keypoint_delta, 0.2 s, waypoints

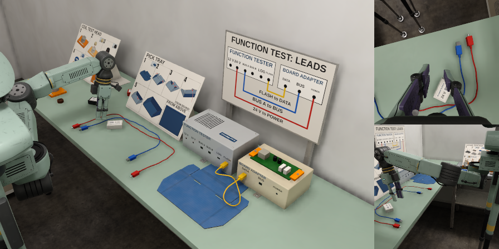R -386 809 1368, -19 97 -15, -49 4 87, 31. Base. Camera 909, 0 53 85, 100 0 0

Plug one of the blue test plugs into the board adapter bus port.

R466523538483493487473490481 B500500500
